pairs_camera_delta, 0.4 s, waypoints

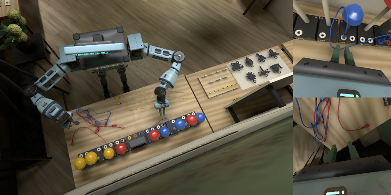R -572 190 1214, -17 34 93, -8 93 -35, 36. L 132 139 1337, 13 87 48, -97 21 -12, 16. Base. Camera 2208, 5 -35 -94

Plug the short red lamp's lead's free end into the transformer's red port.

R: position x=-11 y=+29 z=+16 rotation rx=-0.1 ry=-15.8 rz=-19.2 | L: position x=+8 y=-78 z=-26 rotation rx=+17.8 ry=+4.5 rz=+16.6 | base forward=+0 left=+0 turn_left=+0.0
